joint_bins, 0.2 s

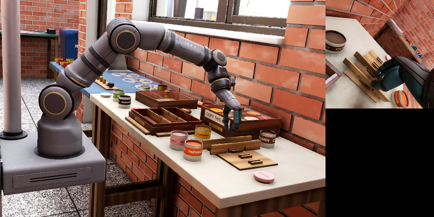R joints 30 34 26 77 -53 74 98, 532 -207 871, 0 0 -100, 0 -100 0, 18, tips 13 24 105, 17 55 105, 3 55 105. Torso joints 400. Base. Camera -149 -1016 1175, 46 85 -25, 89 -46 9

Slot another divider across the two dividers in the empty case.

126 134 125 134 124 121 138 57 128 128 128 128 128 128 128 128 128 128 128 128 128
